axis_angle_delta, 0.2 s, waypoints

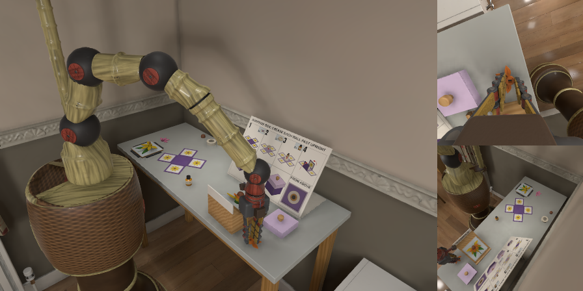R 556 -297 26, -1 1 -100, -99 -15 1, 20. Base. Camera 233 -1002 813, 24 84 -48, 96 -27 1

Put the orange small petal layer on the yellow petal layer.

position: 0.0 0.0 0.5; rotation: -0.59 -0.80 -0.11 0.1; gripper: 1.5
base: 0.0 0.0 0.0
